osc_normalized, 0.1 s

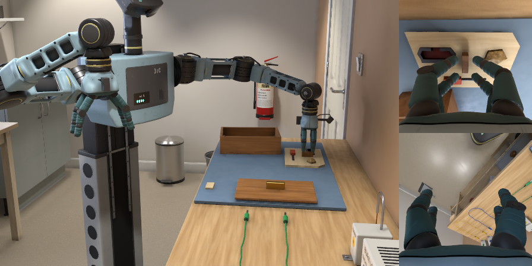R 363 -404 1134, 0 0 -100, 36 93 0, 112, tips 19 -66 131, 19 66 131, -19 66 131, -19 -66 131. L 465 525 881, 0 0 -100, 48 -88 0, 24, tips 18 20 131, 19 -20 131, -19 -20 131, -19 20 131. Base. Camera 1220 -1093 1393, -61 75 -25, 78 63 -1

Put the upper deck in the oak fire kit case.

[0.000, 0.000, 0.000, 0.000, 0.000, 0.000, -1.00, 0.000, 0.000, 0.000, 0.000, 0.000, 0.000, 0.000, 0.000, 0.000, 0.000, 0.000, 0.000, 0.002, 0.004, -0.028, 0.000, 0.000, 0.000, 0.58, 0.000, 0.000, 0.000, 0.000, 0.000, 0.000, 0.000, 0.000, 0.000, 0.000, 0.000, 0.000, 0.000, 0.000, 0.000]
